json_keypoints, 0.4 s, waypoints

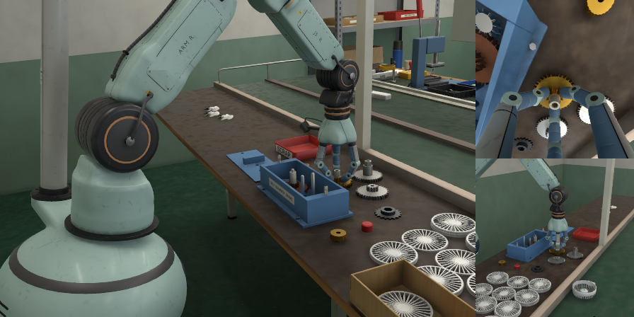R 493 -20 27, 0 0 -100, 97 -25 0, 20, tips 0 -18 146, 15 9 146, -16 9 146. Camera -306 -776 466, 53 78 -33, 82 -58 -7
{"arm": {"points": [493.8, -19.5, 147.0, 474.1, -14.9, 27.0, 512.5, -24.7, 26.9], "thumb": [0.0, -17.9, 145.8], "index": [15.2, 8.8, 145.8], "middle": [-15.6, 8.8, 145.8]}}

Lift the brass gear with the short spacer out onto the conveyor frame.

{"arm": {"points": [493.6, -19.7, 143.0, 472.3, -14.6, 23.1, 514.6, -25.3, 23.0], "thumb": [0.0, -20.8, 146.0], "index": [17.6, 10.0, 145.9], "middle": [-17.9, 10.0, 145.9]}}
